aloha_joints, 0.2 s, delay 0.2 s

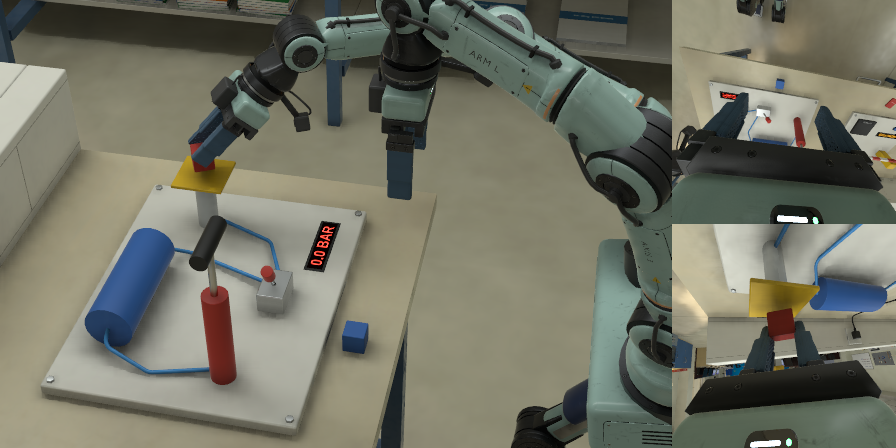R joints -1 49 40 49 -54 48 4, 639 -30 162, 63 30 -72, -43 90 0, 31. L joints -23 3 6 71 -23 107 21, 293 174 333, 0 0 -100, 0 100 0, 94. Torso joints 273. Camera 123 1263 1144, 18 -75 -64, -98 -22 -1
[-0.409, 0.056, 0.105, 1.232, -0.404, 1.866, 0.370, 1.00, -0.024, 0.853, 0.697, 0.851, -0.936, 0.839, 0.070, 0.33, 0.273]

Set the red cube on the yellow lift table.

[-0.409, 0.056, 0.105, 1.232, -0.403, 1.866, 0.370, 1.00, -0.014, 0.858, 0.689, 0.874, -0.940, 0.812, 0.080, 0.00, 0.273]
